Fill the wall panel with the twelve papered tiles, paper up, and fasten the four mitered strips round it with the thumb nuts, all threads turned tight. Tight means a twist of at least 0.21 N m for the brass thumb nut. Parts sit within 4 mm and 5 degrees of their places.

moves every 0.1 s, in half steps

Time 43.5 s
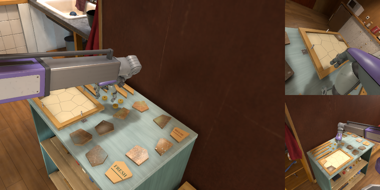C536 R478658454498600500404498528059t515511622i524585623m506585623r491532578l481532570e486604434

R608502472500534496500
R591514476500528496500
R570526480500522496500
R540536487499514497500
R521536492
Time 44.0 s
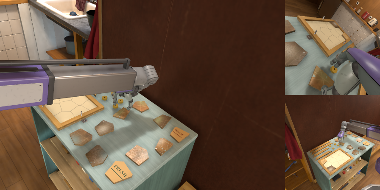C536 R496664449499600500412499547059t515511622i524585623m506585623r491532578l481532570e502608425

R508522497501502498500
hold
hold
hold
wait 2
R497496497
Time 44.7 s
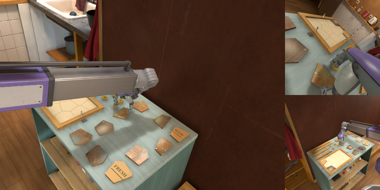C536 R496666449500600500412500547059t515511622i524585623m506585623r491532578l481532570e503611424

hold
hold
hold
R498522499
R498544499
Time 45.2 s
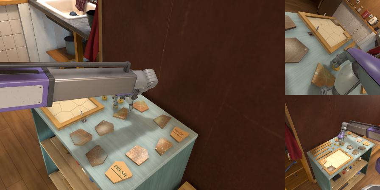C536 R496669449500600500412500547059t515511622i524585623m506585623r491532578l481532570e503611424

R498546499
R501528498500500500500
R499514497
hold
hold
Rt500501500m500499500
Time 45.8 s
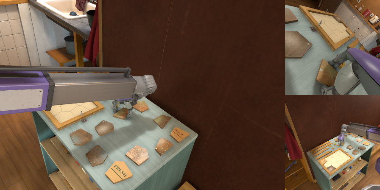C536 R496675449500600500412500547059t515510622i524585623m506585623r491532578l481532570e503618425

Rt500504500i500496500m500495500
hold
Rt500504500m500495500
Rt500503500i500497500m500495500
Rt500503500i500496500
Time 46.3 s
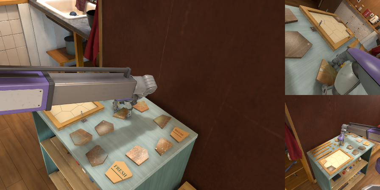C536 R496675449500600500412500547050t515514622i524580623m506578623r491532578l481532570e503618425

Rt500503500m500495500
Rt500501500i500496500m500495500
Ri500501500m501500500
Rt500505500i500499500m500499500r501499497l501500498
Rr501499496l502499496
Rt500506499i500497499m500497499
Ri500497500r500499496l501499496
Rr500499496
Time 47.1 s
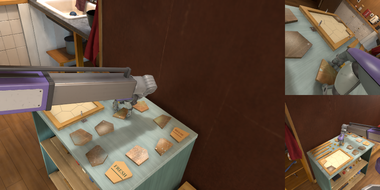C536 R496675449500600500412500547047t515515622i524578623m506576623r492530574l483531566e503618425

Rr500499496
hold
R499486497
R499464497
R489440500502514501500
